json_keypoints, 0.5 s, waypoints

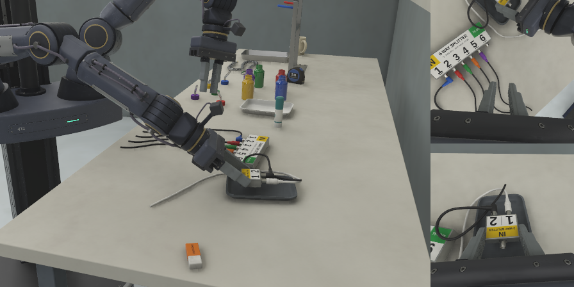R 691 281 39, 47 65 -60, 81 -58 0, 54. L 478 322 183, 17 -24 -96, -5 -97 23, 20. Camera 1427 -300 483, -77 52 -37, 56 83 2
{"right": {"points": [634.2, 203.0, 110.7, 660.8, 302.6, 39.1, 720.7, 259.4, 39.3]}, "left": {"points": [457.8, 350.3, 297.8, 477.1, 302.6, 187.6, 478.9, 341.6, 178.3]}}

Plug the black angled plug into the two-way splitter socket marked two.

{"right": {"points": [635.5, 203.5, 96.6, 665.4, 300.5, 25.0, 717.7, 262.9, 24.7]}}
